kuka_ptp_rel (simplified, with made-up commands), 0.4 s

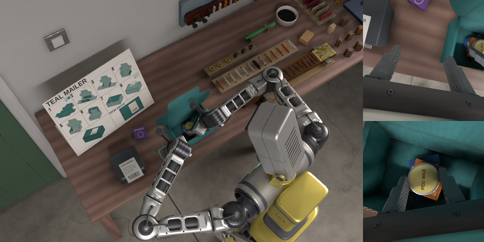R joints 85 20 -92 108 -124 77 70, 464 18 48, 47 18 -87, 36 -93 0, 48. L joints 100 60 -84 129 -103 84 62, 429 193 157, 49 -7 -87, -14 -99 0, 70. Torso joints 331. Base. Camera -59 572 1638, 32 -30 -90, -68 -74 1

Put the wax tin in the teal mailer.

R: PTP_REL {A1 -0.11, A2 -0.02, A3 -0.05, A4 -0.09, A5 -0.15, A6 -0.11, A7 -0.02}
R: GRIP(62.8)
